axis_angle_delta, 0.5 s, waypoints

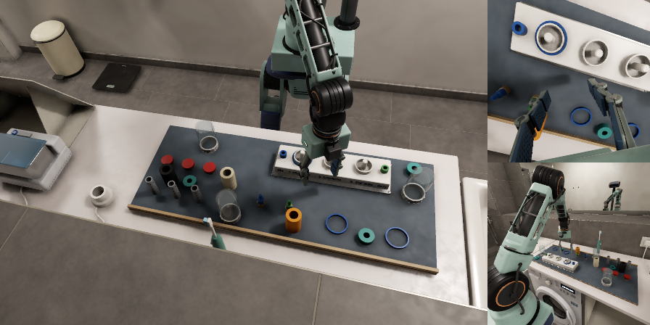R 541 97 105, 0 0 -100, -49 87 0, 73. Base. Camera 1085 81 914, -55 -19 -81, -20 97 -9

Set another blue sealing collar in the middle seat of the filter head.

position: 9.1 6.0 -3.9; rotation: 0.21 -0.27 -0.94 1.7
base: 0.0 0.0 0.0
